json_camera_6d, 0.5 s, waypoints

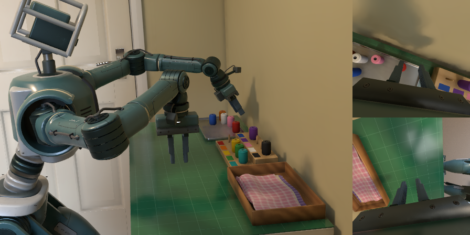R 8 109 1360, 6 96 26, -99 8 -8, 24. L 242 -28 1958, 53 78 33, 24 23 -94, 39. Base. Camera 582, -6 -97 -25
{"right": {"position": [0.008, 0.109, 1.360], "rotation": [0.095, 0.250, -0.963, -0.994, 0.080, -0.077], "gripper": 0.024}, "left": {"position": [0.242, -0.028, 1.958], "rotation": [0.810, -0.582, 0.064, 0.242, 0.234, -0.942], "gripper": 0.039}, "base": [0.000, 0.000, 0.000]}

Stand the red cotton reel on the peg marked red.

{"right": {"position": [0.008, 0.109, 1.360], "rotation": [0.095, 0.250, -0.964, -0.994, 0.080, -0.077], "gripper": 0.024}, "left": {"position": [0.239, -0.010, 1.989], "rotation": [0.808, -0.584, 0.072, 0.252, 0.232, -0.939], "gripper": 0.039}, "base": [0.000, 0.000, 0.000]}
